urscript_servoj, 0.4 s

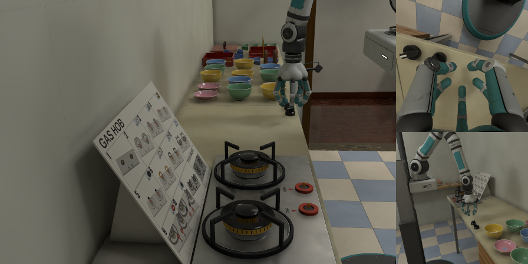R joints 36 37 129 2 15 -90, 369 -223 70, 0 1 -100, 62 78 1, 48, tips 0 -32 146, 30 -10 146, 19 26 146, -19 26 146, -30 -10 146. Torso joints 840. Base. Camera 505 1265 521, 13 -93 -35, -99 -13 -4
servoj([0.6317, 0.6447, 2.2446, 0.0380, 0.2584, -1.5661])
rq_move(178)
set_thumb([0.000, -0.032, 0.146])
set_index([0.030, -0.010, 0.146])
set_middle([0.019, 0.026, 0.146])
set_ring([-0.019, 0.026, 0.146])
set_little([-0.030, -0.010, 0.146])
set_torso([0.840])
set_base([0.000, 0.000, 0.0000])

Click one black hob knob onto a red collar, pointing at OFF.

servoj([0.7491, 0.7105, 2.1231, 0.0089, 0.3119, -1.6547])
set_thumb([0.000, -0.031, 0.146])
set_index([0.029, -0.010, 0.146])
set_middle([0.019, 0.025, 0.146])
set_little([-0.029, -0.010, 0.146])
set_base([0.000, 0.000, 0.0004])
